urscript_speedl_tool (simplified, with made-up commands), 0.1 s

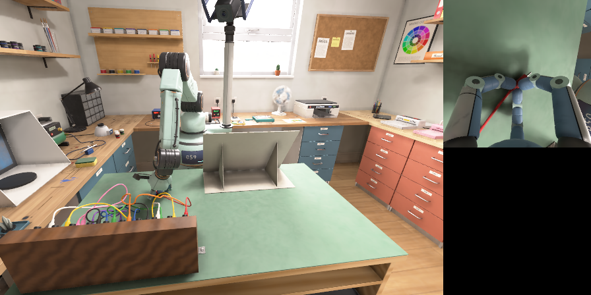R -286 513 738, -39 83 39, 31 -28 91, 8, tips 0 -11 133, 10 6 131, -11 7 133. Base. Camera 1339, 0 38 93, 100 -1 0

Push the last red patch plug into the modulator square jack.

speedl(in_tool([0.000, 0.000, 0.000, 0.00, 0.00, 0.00]), a=5)
rq_move(255)
set_thumb([0.000, 0.000, 0.000])
set_index([0.000, 0.000, 0.000])
set_middle([0.000, 0.000, 0.000])
set_base([0.000, 0.000, 0.00])
